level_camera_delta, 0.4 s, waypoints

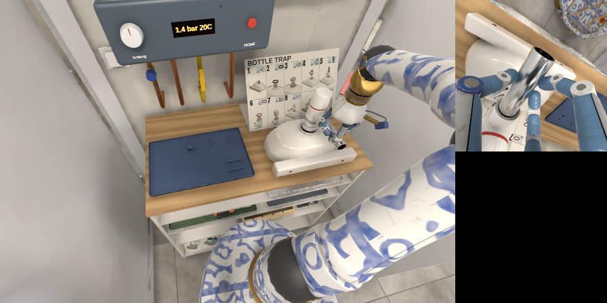R 340 510 454, 1 100 3, -97 1 -23, 26, tips 0 -28 146, 12 13 143, -12 13 143. Base. Camera 714, 0 80 61, 100 0 0

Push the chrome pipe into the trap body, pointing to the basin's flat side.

R495500518500500500486t500513495i497492497m503493497 B500500500
